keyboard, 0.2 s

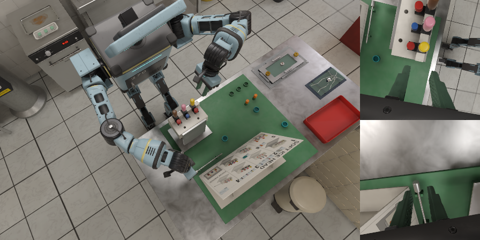R -17 1097 175, 20 98 0, -60 13 79, 26. L 44 860 489, -23 96 -16, -56 0 83, 34. Base. Camera 1180, -6 93 38, 100 6 0

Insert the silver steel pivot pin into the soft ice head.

R> d9 f16 s1 e2
